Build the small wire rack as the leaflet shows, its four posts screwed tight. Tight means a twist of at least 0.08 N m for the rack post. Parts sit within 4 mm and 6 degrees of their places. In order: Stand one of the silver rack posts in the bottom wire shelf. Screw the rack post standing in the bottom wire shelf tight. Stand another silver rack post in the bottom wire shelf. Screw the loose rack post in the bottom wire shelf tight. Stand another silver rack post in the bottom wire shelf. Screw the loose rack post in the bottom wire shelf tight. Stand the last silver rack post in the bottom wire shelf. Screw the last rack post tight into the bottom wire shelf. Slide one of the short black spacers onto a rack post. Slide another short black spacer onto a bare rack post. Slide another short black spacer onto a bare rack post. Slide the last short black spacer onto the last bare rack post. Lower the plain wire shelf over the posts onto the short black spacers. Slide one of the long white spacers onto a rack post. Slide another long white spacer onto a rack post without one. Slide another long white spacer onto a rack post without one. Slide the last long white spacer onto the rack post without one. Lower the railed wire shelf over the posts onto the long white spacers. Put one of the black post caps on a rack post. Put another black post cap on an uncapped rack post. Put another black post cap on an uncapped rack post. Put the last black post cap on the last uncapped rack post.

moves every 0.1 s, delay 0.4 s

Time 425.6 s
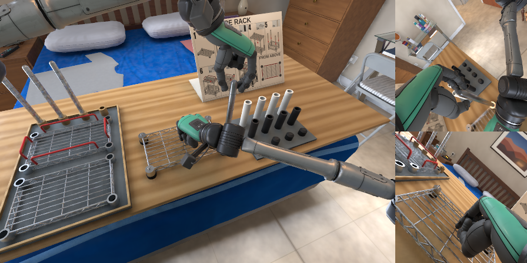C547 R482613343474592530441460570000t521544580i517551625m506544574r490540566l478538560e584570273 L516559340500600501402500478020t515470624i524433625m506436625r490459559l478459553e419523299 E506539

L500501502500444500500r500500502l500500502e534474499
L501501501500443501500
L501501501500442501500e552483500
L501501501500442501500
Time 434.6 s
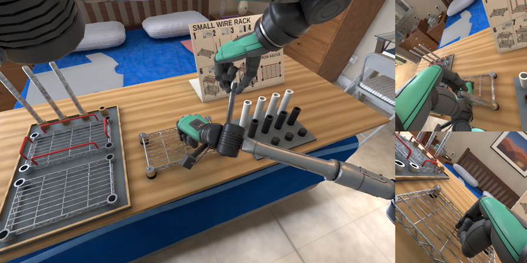C547 R482613344474592530441460570000t521544580i517551625m506544574r490540566l478538560e584570273 L516560339499600500573501431006t518464624i524440625m506445624r490460562l479461556e454506296 E506539

L499500502499528499500t494482493i498514495m500503498l500499498
L499500502499519500500m500502499r499499498
L500500503500514500500r499499499l500499499
L500501502500497500500t493484493m500501499
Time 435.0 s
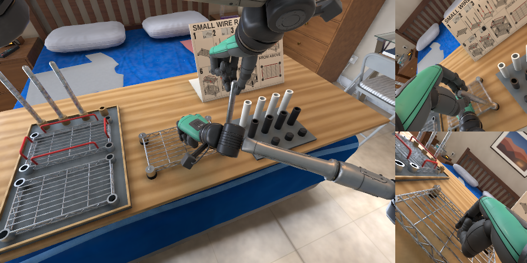C547 R482613344474592530441460570000t521544580i517551625m506544574r490540566l478538560e584570273 L516560339499600501528501404005t519464624i523439626m506448624r491460559l479460553e439505297 E506539

hold
Lt493484494r500498499
hold
hold
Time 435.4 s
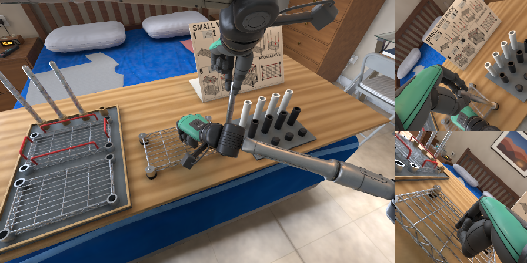C547 R482613344474592530441460570000t521544580i517551625m506544574r490540566l478538560e584570273 L516560339499600501497501400003t520463624i524439626m505449623r490459557l478459551e431507297 E506539

L500501502499498500500t498490496i498510497m500501500
L500501502499495500500t500498499i500502499m500501500r500501500
L500501502500494500500t501501500i500499500m500499500
L500501502500495500500t501501500i500498500m500498500
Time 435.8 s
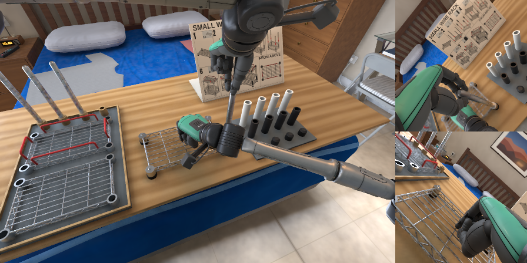C547 R482613344474592530441460570000t521544580i517551625m506544574r490540566l478538560e584570273 L516560339499600501504501400003t515463624i524439626m505448623r490457556l478458551e432507297 E506539

L500501502500495500500t500502500i499498500m500497500
L500501502499495500500t500499500i500501500m500499500
L500501502500495500500t500503500i500497500m500496500
L500501502500495500500t500504500i500497499m500490501r500501504l500500503
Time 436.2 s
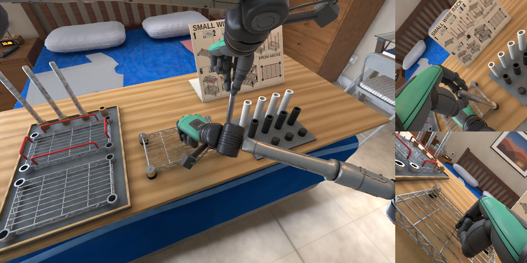C547 R482613344474592530441460570000t521544580i517551625m506544574r490540566l478538560e584570273 L516560339499600501510501401006t515464624i525438626m505448624r490458556l478458551e434507298 E506539

L500501502500496500500t500505500i499497499m501487501l500501503
Li499501499m501489501r500501507l501502506
Lt500502501m501497501r500501505
Li500502500m500502501r500501505l500500503
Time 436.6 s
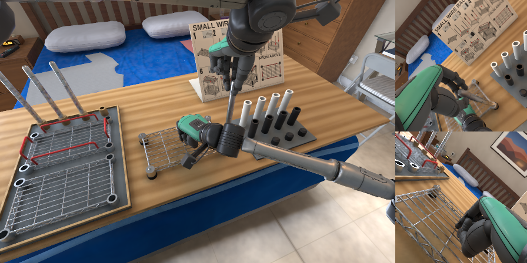C547 R482613344474592530441460570000t521544580i517551625m506544574r490540566l478538560e584570273 L516560339499600501517501402011t515466624i524435626m505444624r490458556l478458551e435507298 E506539

Lm500503500r500500502l500500502
L500501504r500500502
L501501505t500497500i500502500m500503500l500501502
L501501505t500494500i500505500m500505500
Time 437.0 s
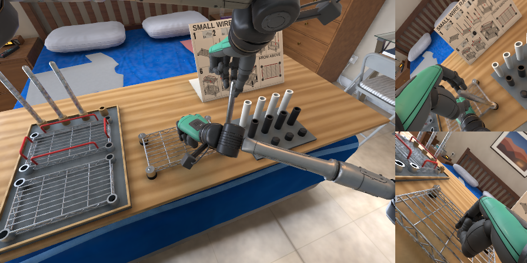C547 R482613344474592530441460570000t521544580i517551625m506544574r490540566l478538560e584570273 L516560339499600501520501402021t515470624i523435625m506433625r490460564l479461557e436507298 E506539

L500501504500501500500m500505500
L499501503500502500500t500495500i500505500m500505500
L499501502500502500500t500500499i500505500m500505500e498498499
L499501502499505500500i500501500m500503500e496498499
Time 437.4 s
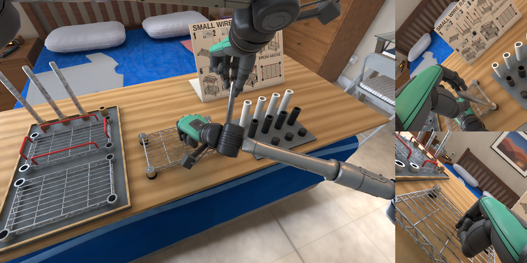C547 R482613344474592530441460570000t521544580i517551625m506544574r490540566l478538560e584570273 L516560339499600501520501402017t515469625i524437625m506437625r490460566l478461559e437507298 E506539

L500501502499509500500t501489497i499504499m500503498r500500499l501500499
L499501502500515500500t502478493i498507497m500506496r500500497l501500497
L499501502500520500500t502472490i498511496m499509495
L499501503500523499500t502475490i498512495m499510495r500500497l501500497
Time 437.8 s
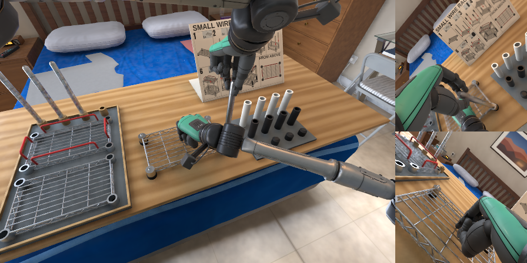C547 R482613344474592530441460570000t521544580i517551625m506544574r490540566l478538560e584570273 L516560340499600501518501402010t515467625i524442626m506442626r490460566l478461560e436507298 E506539

L499501503499524499500i498513495r500500497l501499497e479504498
L499501503500524500500t500477491m500510495r500500497
L499500503500524500500r500500497l500500498
L500500502500523499500t497477491r500500497l500500498
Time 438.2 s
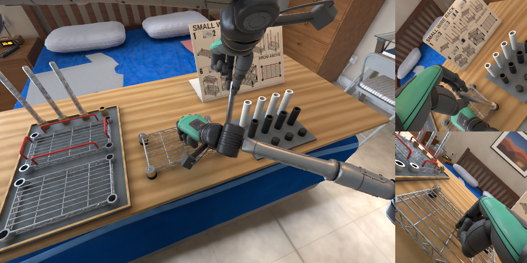C547 R482613344474592530441460570000t521544580i517551625m506544574r490540566l478538560e584570273 L516560340499600501495501400006t516463624i524441626m506443625r490460563l479461557e432507298 E506539

L500501502499522499500
Ri500499499 L500500503499518500500t494478490i497514494r500499498l500499498
L500500503500512500500
L501500502500509499500t491479491i497515494m500506497r499499498
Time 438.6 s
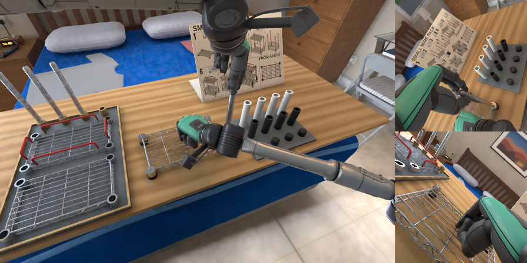C547 R482613344474592530441460570000t521544580i517551625m506544574r490540566l478538560e584570273 L516560340499600501462501407005t520463624i524441626m506444624r490460560l479461554e424510297 E506539

L500501502499498500500
Lt490479491r500499499l500499499
hold
hold
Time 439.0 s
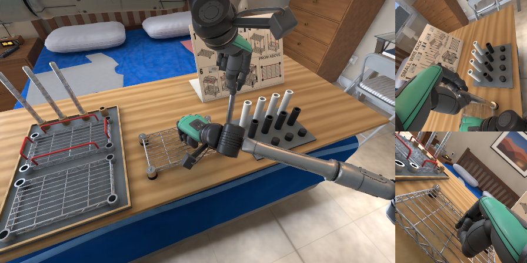C547 R482613344474592530441460570000t521544580i517551625m506544574r490540566l478538560e584570273 L516560340499600501443501418004t522462624i525440625m506446624r491459558l479460552e419513297 E506539

Ri500501500 L499501502500500500500t489479491r499498499
L499501502500499500500t494487495i498509497m500504498r500499500
L500501502500498500500t499498500i500502500m500501500r500501500
L500501503500495500500t500501500i500499500m500499500
L500501503500493500500t500501500i500499500m500498500
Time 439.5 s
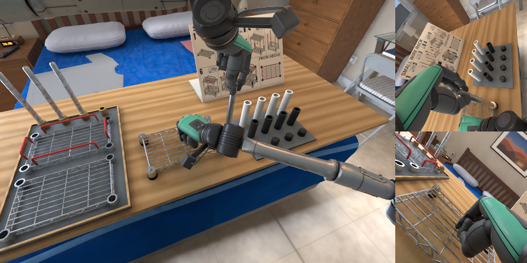C547 R482613344474592530441460570000t521544580i517550625m506544574r490540566l478538560e584570273 L516560340499600500446500416004t521462624i525441625m505445624r490458556l478459551e420513297 E506539

L500501502499492500500t499502500i500498500m500497500
L500501502499493500500t499502500i500497500m500497500
L500501502500495500500t497508499i500493499m500491500r500501502l500501502
Lt495508500i499494500m501488501r500499504l500501503
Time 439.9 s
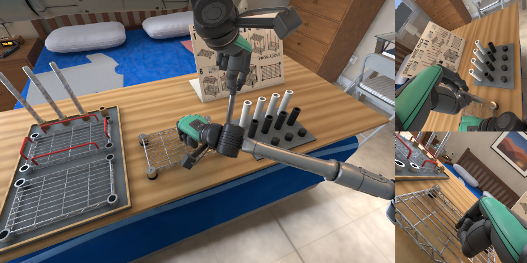C547 R482613344474592530441460570000t521544580i517550625m506544574r490540566l478538560e584570273 L516560340499600501449500414006t522464625i526440626m505445625r490459556l478459551e420513297 E506539

L499501502500499500500i498497500m501492501r500501505l500502506
L499501502t496503500
Lr500502504l500500503
L500497502t498503500i500498500m500499500r500500502l501500502
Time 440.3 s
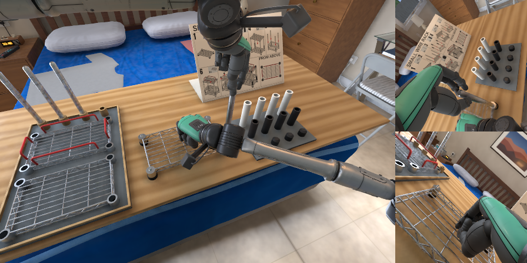C547 R482613344474592530441460570000t521544580i517551625m506544574r490540566l478538560e584570273 L516560340499600500457500410014t521467624i526436625m505440624r490459557l478459551e422512297 E506539

L499488502r500500502
L493481504499499500500m500499500r500500502l500500502e498490496
L479481509499495500500m500499500
L464485514500492500500l500500501
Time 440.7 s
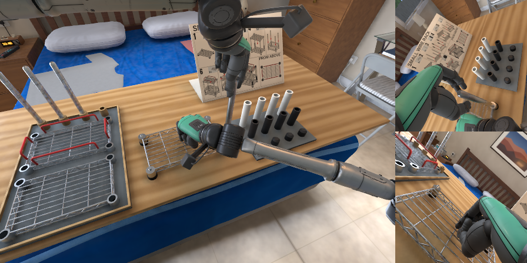C547 R482613344474592530441460570000t521544580i517551625m506544574r490540566l478538560e584570273 L516560340499600501458500409025t516473624i524433626m506432625r490460562l478461557e422512297 E506539

L453493517500489500500r500499501
L447499519500488500500e468502487
L445502520499488500500e468502485
L446501519499488500500
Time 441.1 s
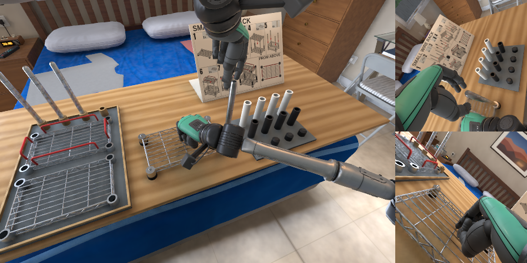C547 R481613344474592530441460570000t521544580i517551625m506544574r490540566l478538560e583570273 L512554341499600500460500408030t515476624i524431626m506431625r490461565l478461559e420509296 E506539

L446502519499487500500
L446501519500487500500
L446501520500488501500
L446501520500488501500e480504485
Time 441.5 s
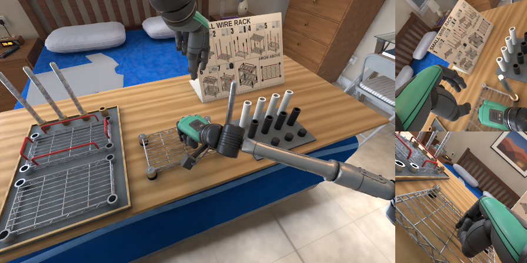C547 R482613344474592530441460570000t521544580i517551625m506544574r490540566l478538560e584570273 L492552348500600500475500403030t515476624i524431626m506431625r491460566l478461560e407510291 E506539

L446502519500487501500e482502485
L446501519500487500500
Ri500499499 L446501519500488500500
L446502520499488500500
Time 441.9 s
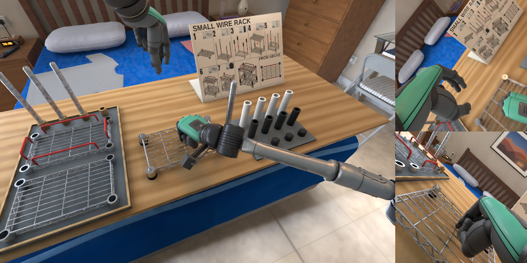C547 R482613344474592530441460570000t521544580i517551625m506544574r490540566l478538560e584570273 L470552355500600500493500400030t515476624i524431626m506431625r491460566l478461560e396513285 E506539

L446501520499487501500
L446502520500487501500
L446503519500488500500e493501492
L446504519500488500500
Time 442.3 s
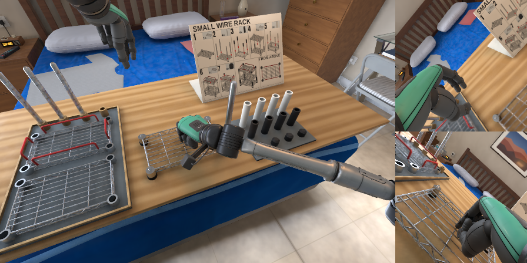C547 R482613344474592530441460570000t521544580i517551625m506544574r490540566l478538560e584570273 L449552362500600500510500401030t515476624i524431626m506431625r491460566l478461560e389516279 E506539

L446504519500487500500
L446507519500487501500
L447508519500487500500
L448510519500488500500
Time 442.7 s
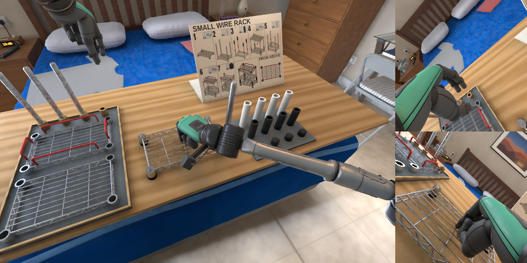C547 R482613344474592530441460570000t521544580i517551625m506544574r490540566l478538560e584570273 L426552369500600499528499404030t515476624i524431626m506431625r491460566l478461560e385518275 E506539

L452509518500489501500
L459508515500491501500e506500506
L470506512500493501500
L481504509501495500500
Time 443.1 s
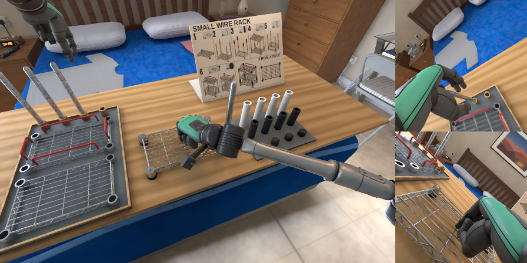C547 R482613344474592530441460570000t521544580i517551625m506544574r490540566l478538560e584570273 L405554376501600499545499410030t515476624i524431626m506431625r491460566l478461560e385519275 E506539

L491503505
hold
hold
hold
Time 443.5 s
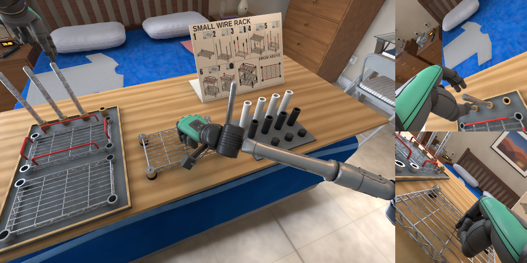C547 R482613344474592530441460570000t521544580i517551625m506544574r490540566l478538560e584570273 L388557381501600499556499417030t515476624i524431626m506431625r491460566l478461560e387520278 E506539

hold
hold
L500502503
hold
hold
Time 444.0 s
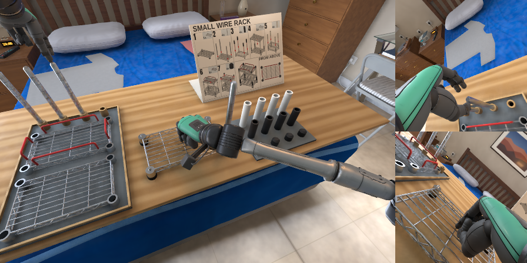C547 R482613344474592530441460570000t521544580i517551625m506544574r490540566l478538560e584570273 L385557382501600500558500418030t515476624i524431626m506431625r491460566l478461560e387520278 E506539

hold
L501512500t500499500i500501500m500501500
L501521499t500494499i499503499m500503499r500500499l500500499
L500526499t500498500i500502500m500502500r499500500l501500500
L499523501t500497500i500502500m500501500
L500515502t500501500i500500501r500500501
L500507502t500501500
hold
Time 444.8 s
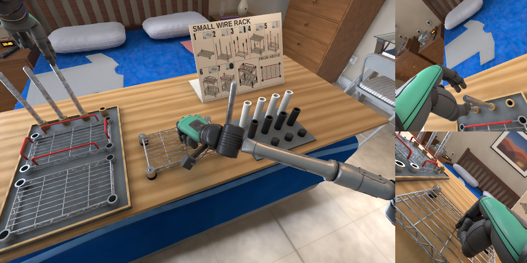C547 R482613344474592530441460570000t521544580i517551625m506544574r490540566l478538560e584570273 L386561382501600500558500418027t515474624i524432625m506432625r491460566l478461559e386522277 E506539

Lt500498500i500505499m500502500
Lt500496500i500507499m500505500
L500501502
Lt500496500i500505500m500505500
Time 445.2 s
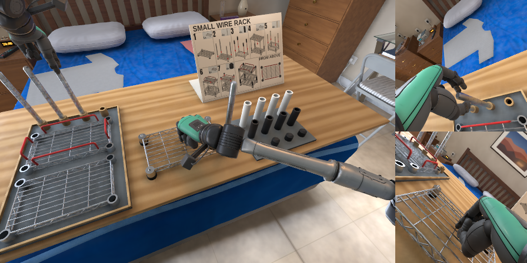C547 R482613344474592530441460570000t521544580i517551625m506544574r490540566l478538560e584570273 L386567381501600500558500418025t515473624i523433626m506433625r490460566l479461560e385524277 E506539

Lt500497500i500504500m500505500
Lt500497500i500504500m500505500
Lt500496500i500505500m500505500
Lt500501500m501500500
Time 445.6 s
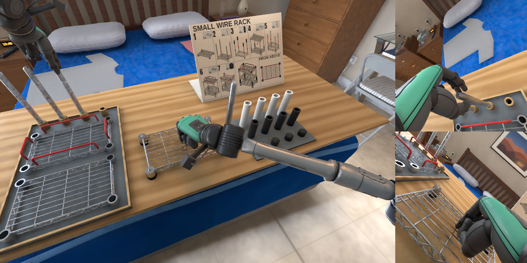C547 R482613344474592530441460570000t521544580i517551625m506544574r490540566l478538560e584570273 L386567381501600500558500418017t515470624i523439625m506437625r490460566l479461560e385524277 E506539

Li500505500m500499500
Lt500495499i500501500m500503499r500500499
Lt501491498i499501499m499505498r500500497l500500498
Lt501493499i499500499m500503499
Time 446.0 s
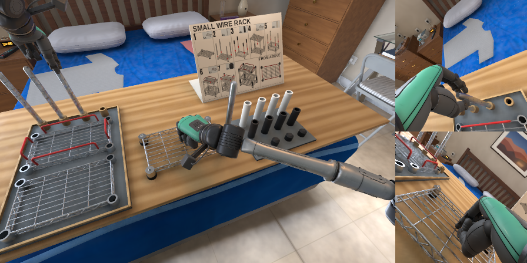C547 R482613344474592530441460570000t521544580i517551625m506544574r490540566l478538560e584570273 L386567381501600500558500418010t515468624i524443625m506441626r490460566l479461560e385524277 E506539

Li500502499m500503499r500500497l500500497
Lr500500497
Ll500499498
hold
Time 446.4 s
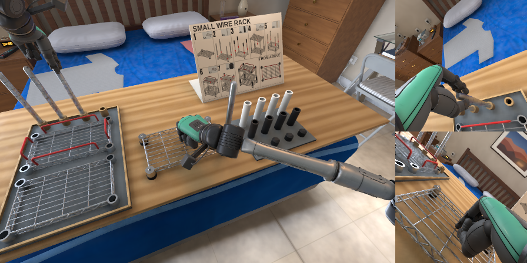C547 R482613344474592530441460570000t521544580i517551625m506544574r490540566l478538560e584570273 L386567381501600500558500418009t515467624i524445626m506442626r490460565l479461559e385524277 E506539

Lt500494498i499502499m500504498r499499499l500499499
L500501502
L500496502
L500490502
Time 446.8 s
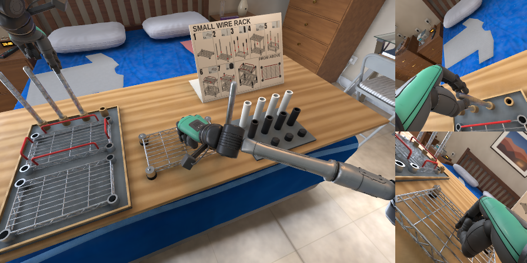C547 R482613344474592530441460570000t521544580i517551625m506544574r490540566l478538560e584570273 L386567381501600500558500418008t516467625i524445625m506441626r490460561l479460555e385524277 E506539

L502482502
L507476502
Re498503500 L517476502r500499499l501500499e506488504
L527481501t500493498i499503499e507488505
L536483500499500501500r500499498l500500498e509488506
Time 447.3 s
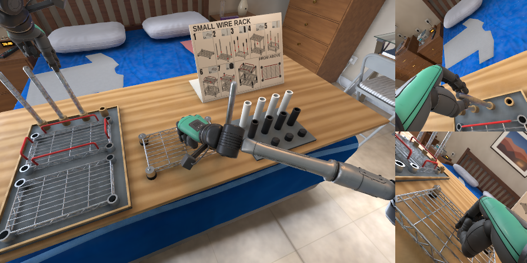C547 R482613344474592530441460570000t521544580i517551625m506544574r490540566l478538560e584570273 L386565381501600500558500418008t516467624i524445625m507442625r490459561l478459555e385523277 E506539

L542484499
L549488499
L555495498
L558499499
